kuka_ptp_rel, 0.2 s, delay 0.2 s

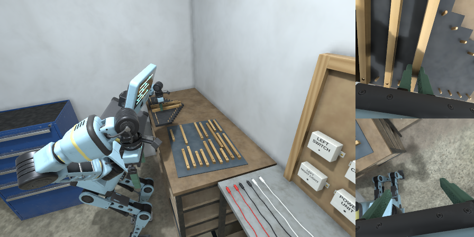R joints 66 138 1 110 144 -105 15, 272 -418 283, 0 0 -100, 0 -100 0, 110. L joints 123 111 -69 125 101 -106 28, 283 527 54, 0 1 -100, 22 -98 -1, 14. Torso joints 275. Base. Camera 429 -890 759, -1 87 -50, 100 -4 -8

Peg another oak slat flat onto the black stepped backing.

L: PTP_REL {A1 -1.30, A2 0.38, A3 0.24, A4 0.48, A5 -0.06, A6 1.16, A7 0.08}
L: GRIP(0.0)
